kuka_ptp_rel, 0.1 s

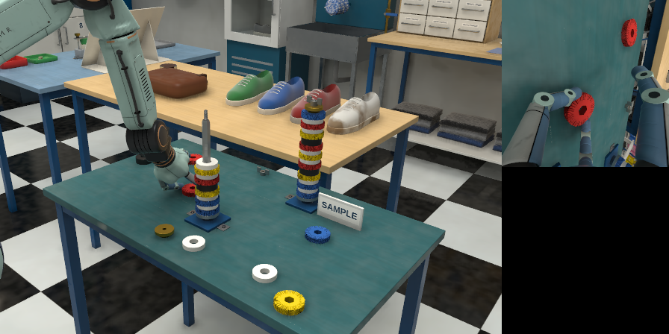R joints 10 49 112 140 33 -125, 564 -27 23, 63 22 -75, 74 -45 49, 88, tips 0 -15 146, 71 41 147, -51 30 147. Torso joints 279. Base. Camera -248 -930 612, 70 58 -41, 65 -76 2

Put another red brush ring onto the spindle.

PTP_REL {A1 0.42, A2 -1.89, A3 0.90, A4 -1.95, A5 -0.43, A6 1.59}
GRIP(73.3)
